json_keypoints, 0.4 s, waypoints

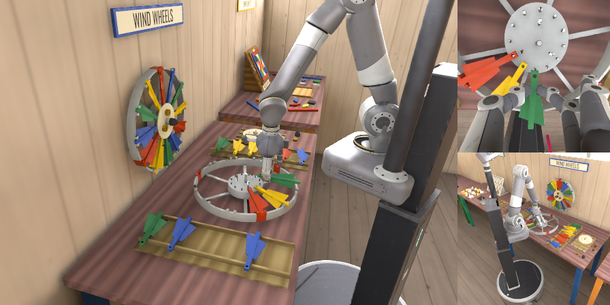R 330 215 902, 1 -6 -100, 50 -87 6, 7, tips 0 -17 175, 30 102 174, 0 14 178, -30 95 176. Base. Camera -291 1059 1520, 63 -63 -46, -70 -71 2
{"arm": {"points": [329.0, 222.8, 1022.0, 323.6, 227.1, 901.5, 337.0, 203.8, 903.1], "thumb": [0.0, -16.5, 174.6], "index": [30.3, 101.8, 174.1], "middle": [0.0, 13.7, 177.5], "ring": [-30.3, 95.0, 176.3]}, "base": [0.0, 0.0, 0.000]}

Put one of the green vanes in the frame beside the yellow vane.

{"arm": {"points": [329.7, 219.3, 1003.1, 326.0, 219.9, 882.7, 335.6, 202.4, 884.0], "thumb": [0.0, 3.3, 165.0], "index": [30.3, 108.1, 169.8], "middle": [0.0, -18.6, 159.8], "ring": [-30.3, 95.8, 175.8]}, "base": [-0.1, 0.0, 0.000]}
